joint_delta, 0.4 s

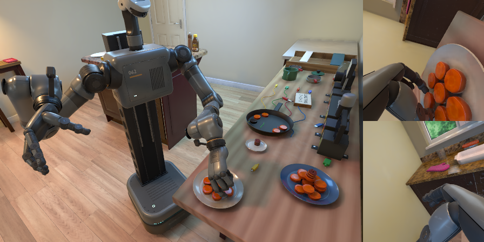R joints -11 53 48 131 -126 76 -85, 488 -390 292, 78 43 -46, 44 -89 -9, 96, tips 17 -13 122, 29 106 123, 6 107 125, -18 107 121. L joints 39 18 -44 92 11 -59 -7, 672 -10 28, 52 24 -82, -54 84 -10, 16, tips 17 -23 124, 25 -69 125, 6 -44 68, -13 -41 61. Torso joints 619. Camera 953 -345 576, -71 44 -54, 56 82 -7

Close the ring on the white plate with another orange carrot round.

R500500499499500500500500 L496499498495497507501485t501496500i500504499m500500500r500500500
